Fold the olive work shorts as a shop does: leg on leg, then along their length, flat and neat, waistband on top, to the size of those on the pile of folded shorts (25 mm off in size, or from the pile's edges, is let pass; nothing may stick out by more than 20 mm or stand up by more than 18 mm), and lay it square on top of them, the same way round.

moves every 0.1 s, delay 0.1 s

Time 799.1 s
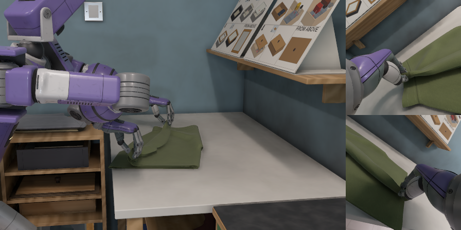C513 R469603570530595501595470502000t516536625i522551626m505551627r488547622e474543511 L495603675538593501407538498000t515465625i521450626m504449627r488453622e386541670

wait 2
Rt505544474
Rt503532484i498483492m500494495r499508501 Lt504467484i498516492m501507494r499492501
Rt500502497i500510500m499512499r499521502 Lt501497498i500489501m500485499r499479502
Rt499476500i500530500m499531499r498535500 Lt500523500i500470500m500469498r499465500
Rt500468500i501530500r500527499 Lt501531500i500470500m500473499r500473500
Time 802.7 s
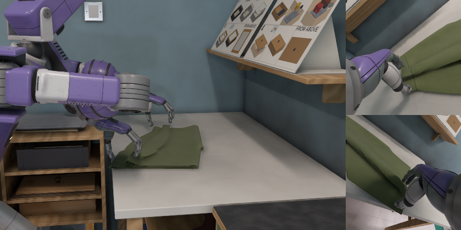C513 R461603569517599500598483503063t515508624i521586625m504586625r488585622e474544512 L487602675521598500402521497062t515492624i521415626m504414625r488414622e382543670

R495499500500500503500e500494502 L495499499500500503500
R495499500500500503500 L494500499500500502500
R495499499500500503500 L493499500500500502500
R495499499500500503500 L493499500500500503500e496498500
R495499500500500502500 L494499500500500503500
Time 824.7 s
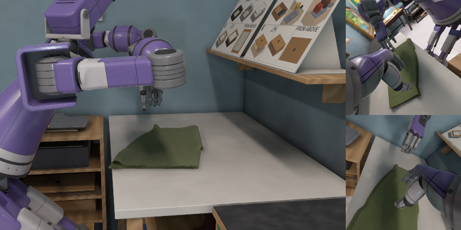C513 R478572617500600500527500596063t515508624i521586625m504586625r488586622e496529522 L473567674501600500494500600049t515485624i521421625m504422625r488421622e404521707

L495500511500496500500e490501500
L494500511499495500500e489504501
L494501510499495499500e489505501
L494502510499495499500e488503500
L494503510498496500500e490505500
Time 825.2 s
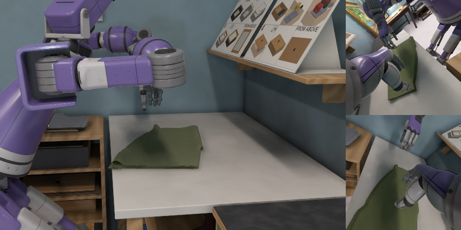C513 R478572617500600500527500596063t515508624i521586625m504586625r488586622e496529522 L470567679502600499485501599049t515485624i521421625m504422625r488421622e398523707

L495503509497496500500e490507500
L496504508497496499500e490507500
L496505506497496499500e492511501
L497506504496497499500e494512501
L498507503496497499500
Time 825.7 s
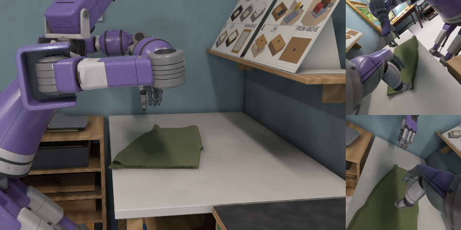C513 R478572617500600500527500596063t515508624i521586625m504586625r488586622e496529522 L468569683504600493478507597049t515485624i521421625m504422625r488421622e392527707

L500507501496498499500
L501508498496499500500
L501508497496500500500
L504506495496500499500e499485501
L506506493496501499500
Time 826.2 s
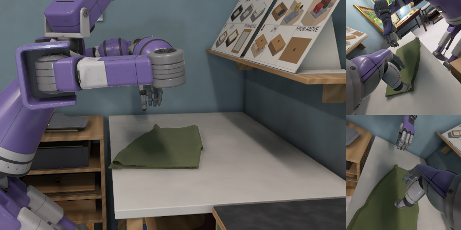C513 R478572617500600500527500596063t515508624i521586625m504586625r488586622e496529522 L468573682505599485476516596049t515485624i521421625m504422625r488421622e392540707

L507505492496502499500
Re499496500 L508504491497503500500
L510504490498503500500e513534502
Re500500499 L509504489498504499500e510541504
L507498494498502499500
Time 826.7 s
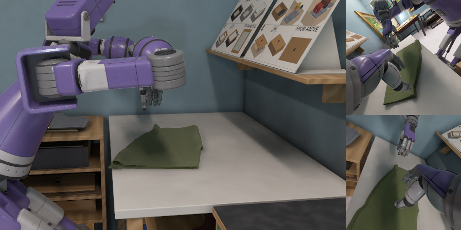C513 R478573617500600500527500596063t515508624i521586625m504586625r488586622e497529522 L472578676503598480482521596049t515485624i521421625m504422625r488421622e397526707

L508498495499502498500
L508504495500502500500
L510501494501503500500
L511500492501504500500
Re499500500 L510499491502504500500e516513499
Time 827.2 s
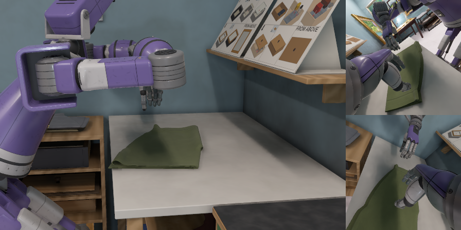C513 R478572617500600500527500596063t515508624i521586625m504586625r488586622e496529522 L477576672503598480488521597049t515485624i521421625m504422625r488421622e402535708

L508497493503503500500e514505499
Re500499501 L506497495503503500500e511495499
L506495497504503500500e510488500
L505495498504503500500e510490499
Re500499500 L504496499504502500500e507490499
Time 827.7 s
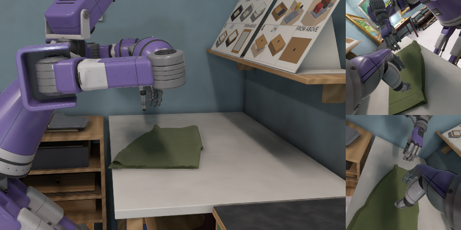C513 R478572617500600500527500596063t515508624i521586625m504586625r488586622e496529522 L480574670501599485494515599049t515485624i521421625m504422625r488421622e410535707

L504497500504502500500e506490500
Re500500501 L503496501504501500500e505490499
L502496501503501501500e504490498
L502496501503501501500e504490498
L502496502503501500500e502493499
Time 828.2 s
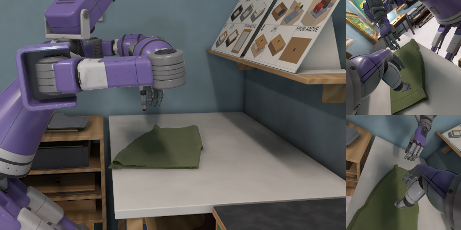C513 R478572617500600500527500596063t515508624i521586625m504586625r488586622e496529522 L482572670500600492497508600049t515485624i521421625m504422625r488421622e413530707

L501497502503500500500e501494499
L501498502502500500500e501494499
L501498501501500500500
L500499501501500500500
hold
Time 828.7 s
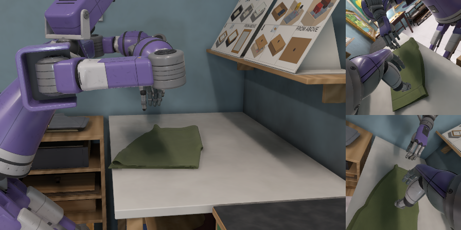C513 R478572617500600500527500596063t515508624i521586625m504586625r488586622e496529522 L483571671500600496497504600049t515485624i521421625m504422625r488421622e414526706

L500500500
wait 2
R500501504t500502500i500499500m500499500r500499500 L505502501
R501503508t500506500i500495500m500495500r500495500 L510504502
R502504511 L514506503
R501504512499500500500t500505500i500495500m500495500r500495500 L516507503499500500500
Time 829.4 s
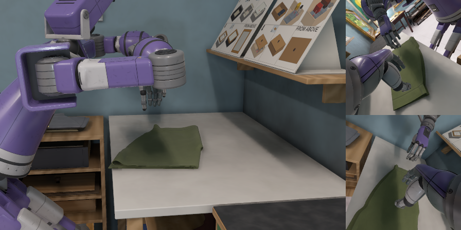C513 R478573619500600500527500596059t515510624i521585625m504584625r488584622e497530524 L485572672500600496497504600049t515485624i521421625m504422625r488421622e416526706

R501505513499499500500t500504500m500499500 L516507503
R502506515t501516498i500491499m500496499 L516508503
R502506516t500503500i500497500m500499500 L517509504499500500500
R501506517499500501500t499496500i500501500 L518509504
R502507519 L518510504
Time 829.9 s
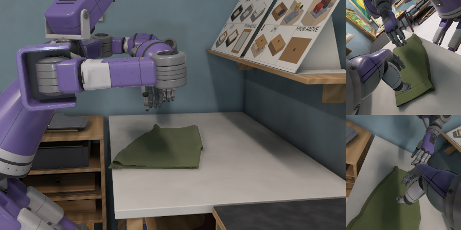C513 R479576626500600499526501596038t516523624i521575625m504578625r488579622e498531532 L494576673500600494497506600049t515485624i521421625m504422625r488421622e425526703

R502508521499499500500i500502500 L518511504499500499500
R502508521 L516511503
R502509521 L515510503499500500500
R503509522500500500500 L513511503499500500500
R503509523499499500500 L512512503
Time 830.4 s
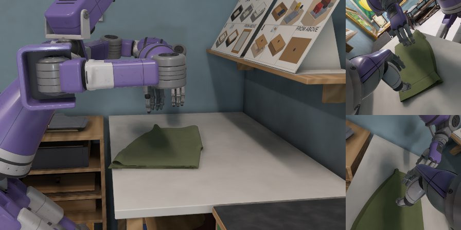C513 R480580638499600497526503597049t515515624i521579625m504579625r488579622e497533543 L503582675500600492498508600049t515485624i521421625m504422625r488421622e435527699

R502509524 L511512503499500500500
R502510525499499500500 L510512502
R502511525 L509512502
R502511525 L509512502499500499500
R503510525500499500500 L508512502
